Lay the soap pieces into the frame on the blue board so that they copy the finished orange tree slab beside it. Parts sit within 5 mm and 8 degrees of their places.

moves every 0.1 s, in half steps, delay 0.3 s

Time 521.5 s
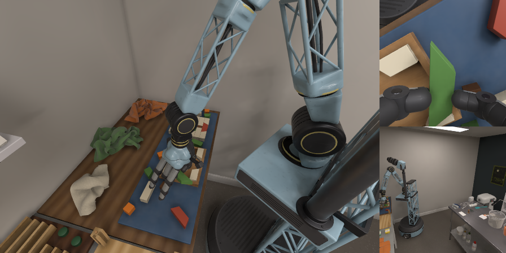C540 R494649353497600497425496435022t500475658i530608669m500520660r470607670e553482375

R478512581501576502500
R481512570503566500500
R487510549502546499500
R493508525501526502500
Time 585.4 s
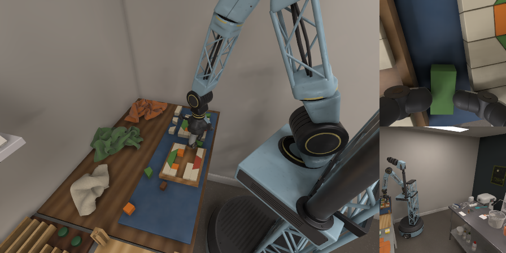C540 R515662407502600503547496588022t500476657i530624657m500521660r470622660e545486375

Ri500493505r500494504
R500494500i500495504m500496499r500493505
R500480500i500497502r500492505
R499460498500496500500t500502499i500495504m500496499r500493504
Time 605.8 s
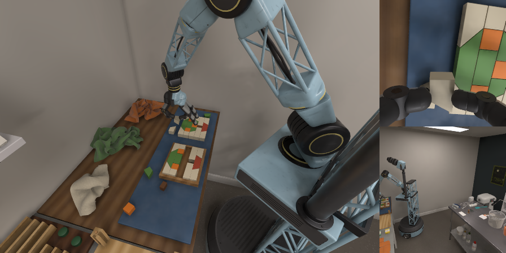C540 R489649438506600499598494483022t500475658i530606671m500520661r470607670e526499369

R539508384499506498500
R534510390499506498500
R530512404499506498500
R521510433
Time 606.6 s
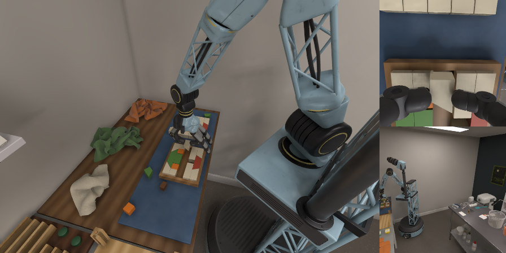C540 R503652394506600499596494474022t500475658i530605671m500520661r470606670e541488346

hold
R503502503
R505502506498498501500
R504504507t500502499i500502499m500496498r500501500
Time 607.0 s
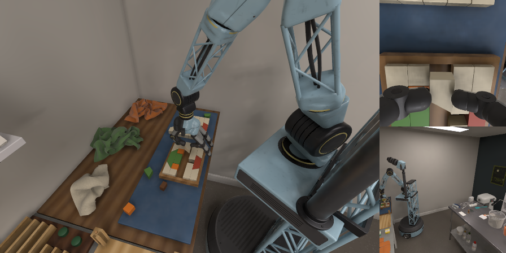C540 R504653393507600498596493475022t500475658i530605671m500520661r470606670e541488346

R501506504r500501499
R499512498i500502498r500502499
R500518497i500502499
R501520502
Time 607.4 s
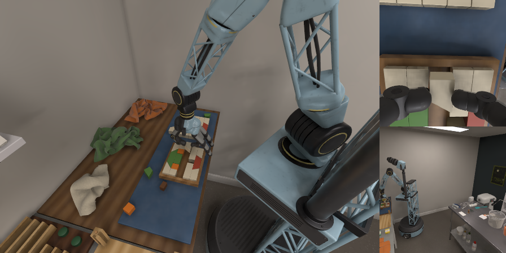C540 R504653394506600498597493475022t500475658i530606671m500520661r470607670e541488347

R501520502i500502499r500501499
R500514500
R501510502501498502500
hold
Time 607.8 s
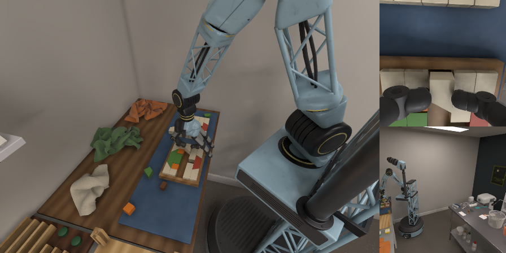C540 R504657394506600498597493475022t500475658i530609669m500520661r470609669e538489348

hold
hold
R501500502m500497499
Rt500501500m500499500
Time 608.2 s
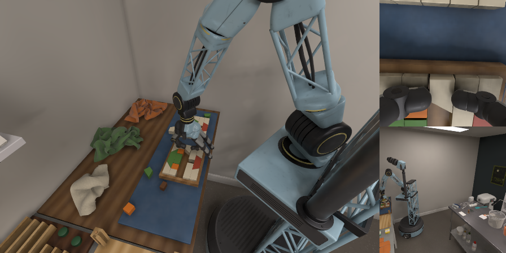C540 R504659394506600498597494476022t500475658i530610669m500520661r470609668e536490349

R500502500t500499500m500501500
hold
R500500500t500498500m500501500
Rm500502500
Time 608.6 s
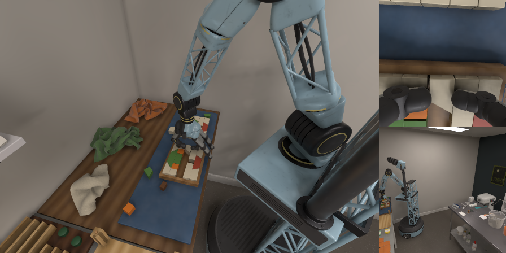C540 R505659394506600498597494476022t500475658i530610669m500520661r470610668e536490349

Rt500495500m500504500
Rt500495500
Rt500495500
R500492500
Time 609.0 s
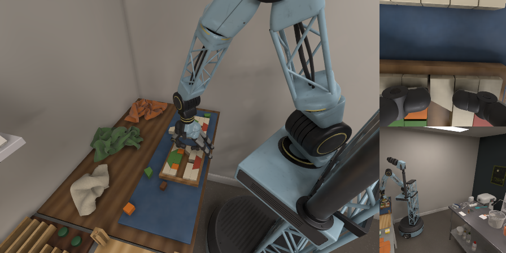C540 R504659394506600498597494476025t500474658i530610669m500522661r470610668e536490349

R499482498
R492472488499490498500t500501501i500505497m500502500r500505497
R485468473500478497500t500503500i500510493m500501499r500510493
R470474444500454497500t500503500i500511492r500511492
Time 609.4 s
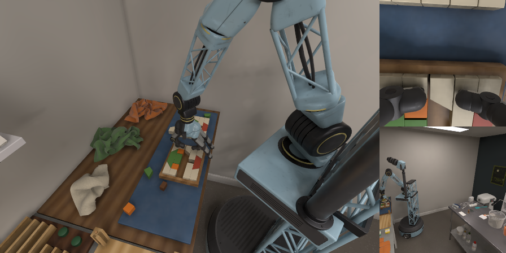C540 R504658394506600498597494476032t500469657i530610669m500525661r470610668e537490349

R456484416500434497500i500509493r500509493
R445494397500418497500r500506495
R441500390500412497500i500503497
R442504388500412497500i500502498r500502498
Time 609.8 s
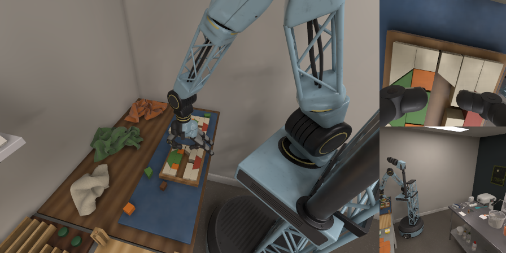C540 R500652386507600500600493499031t500471658i530620661m500525660r470620661e542487345

R442508391500412497500
R445516397502418499500
R450522406502426499500
R465520432500446500500
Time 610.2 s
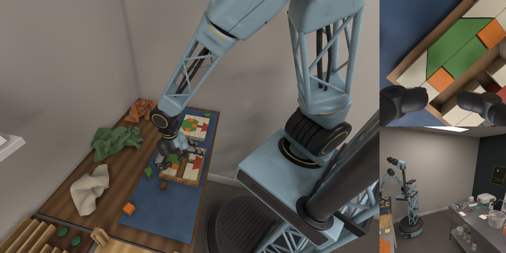C540 R489653364508600505582490557031t500472658i530624658m500525660r470624658e543488336

R480514462500468500500
R492508485
R499502496498498501500
R500500500
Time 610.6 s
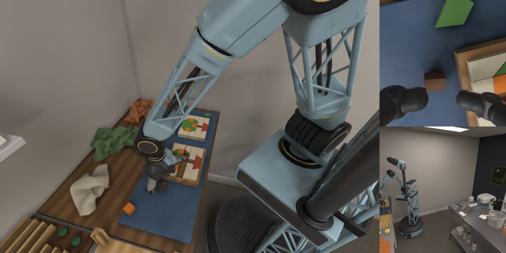C540 R480656347506599510546488588031t500472658i530624657m500525660r470624657e540492328

hold
hold
R501510502
R501522502
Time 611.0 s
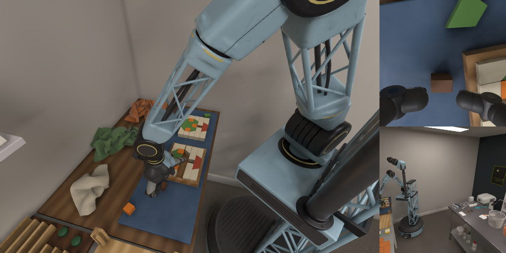C540 R479657346505599510544489589031t500472658i530624657m500525660r470624657e539493328

R501526502
R501522502
R501514502
hold
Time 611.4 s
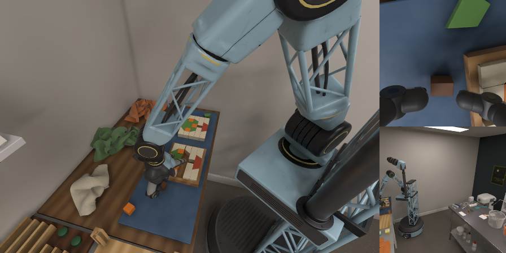C540 R479660346505599510544489589031t500472658i530624657m500525660r470624657e537494328

hold
hold
Rt500503500m500497500
Rt500505500m500495500
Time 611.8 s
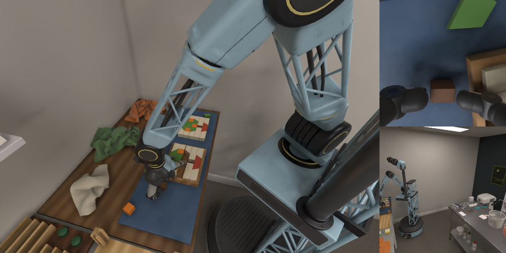C540 R479662346505599510544489589031t500472658i530624657m500525660r470624657e535496327

hold
Rt500504500m500495500
Rt500499500m500499500
Ri500498502m500498499r500498502
Rt500499499i500495504r500495504
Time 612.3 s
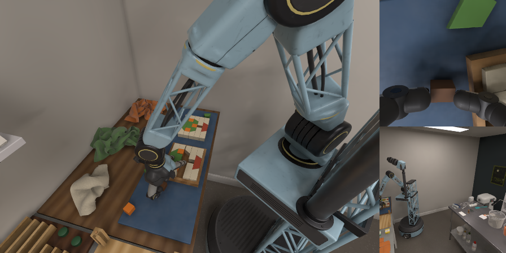C540 R479662346505599510544489589023t500475658i530624657m500522660r470624657e535496327

Rt500501499i500494505m500497499r500493506
Rr500494505
Ri500496503r500495504
Ri500496503
R500494500t500502500i500495504m500497499r500497502
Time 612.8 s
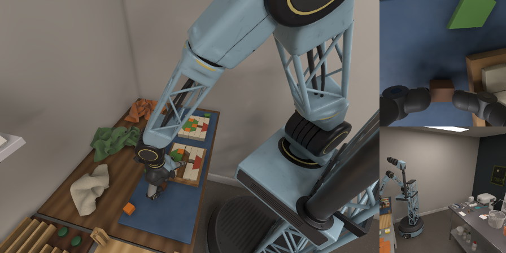C540 R479662346505599510544489589023t500475657i530620661m500521660r470620661e535496327

R500480500i500493505r500495503
R501464502500504500500t500503499i500493505m500496498r500494504
R507450508500510500500i500495504r500494504
R519446518500524500500i500495503r500495503
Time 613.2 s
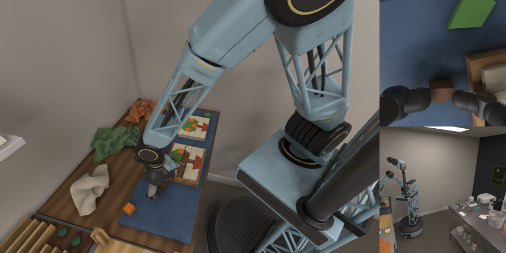C540 R479662346505599510544489589022t500475657i530617663m500520660r470615665e535495327

R536456538500548500500i500497502r500496502
R552474553500572500500i500499500r500497502
R562490565500586500500i500498501
R568498568500592500500
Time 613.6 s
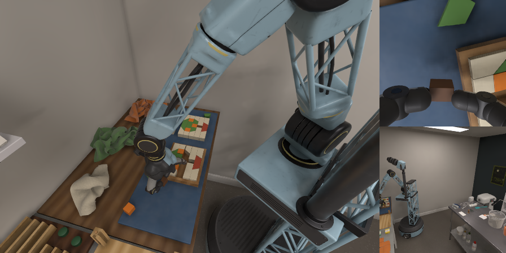C540 R481653348506599509551489585022t500475658i530610669m500520660r470608669e542490328

R569504570500594497500
R568508568500592497500
R561512564500584500500
R553512552500568500500
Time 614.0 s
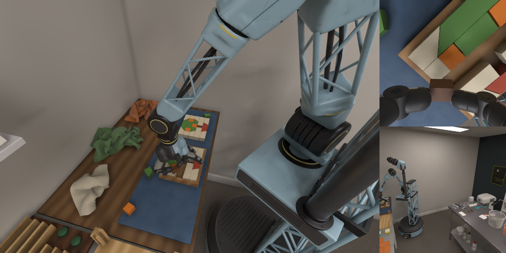C540 R493650360509599504589490544022t500475658i530607670m500520660r470606671e547487332

R536510535502544499500
R517508517502522499500
R505504506502508499500
hold
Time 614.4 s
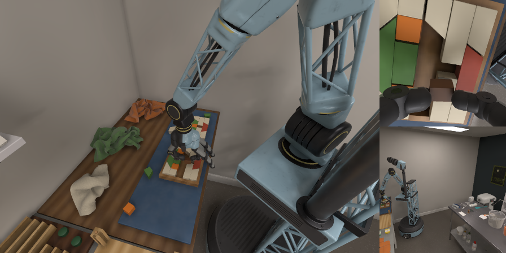C540 R505652372511599497598489486022t500475658i530606671m500520660r470605671e547486336

hold
hold
R501502502501498504500
R501504502501496510500i500501499m500497499r500501499
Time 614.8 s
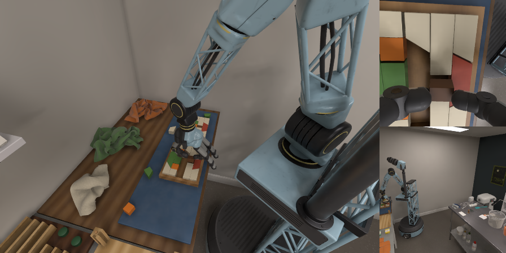C540 R507653375511599497596488475022t500475658i530606671m500520660r470605671e546486336

R501504502t500502499i500502499r500502498
R501504502i500503498r500504498
R500512500i500504498r500504498
R502518499i500504498r500504498
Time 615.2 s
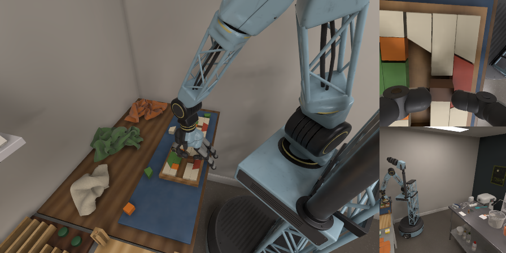C540 R507653375508600497597491477022t500475658i530606671m500520660r470605671e546486338

R501520502i500503498r500503498
R501518502i500502498m500498499
R502514499i500503498r500502498
R502508499i500502498
